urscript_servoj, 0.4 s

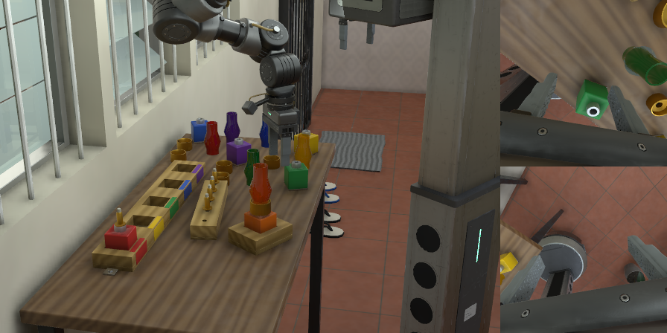R joints 91 46 -111 96 -70 -2 139, 515 -367 1057, 0 0 -100, 0 -100 0, 110. L joints 61 25 -118 123 -70 -43 76, 262 190 903, 0 1 -100, 93 -37 -1, 68. Torso joints 946. Base. Camera -908 1288 1511, 70 -61 -37, -65 -76 -1
servoj([1.5833, 0.8093, -1.9310, 1.6731, -1.2210, -0.0266, 2.4287]) # right
rq_move(0) # right
servoj([1.0691, 0.4307, -2.0569, 2.1503, -1.2266, -0.7541, 1.3190]) # left
rq_move(98) # left
set_torso([0.946])
set_base([0.000, 0.000, 0.0000])

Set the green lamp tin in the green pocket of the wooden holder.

servoj([1.5855, 0.8084, -1.9300, 1.6765, -1.2237, -0.0262, 2.4327]) # right
servoj([1.0546, 0.2438, -2.0543, 2.0276, -1.2395, -0.7093, 1.2450]) # left
set_base([0.000, 0.000, -0.0002])
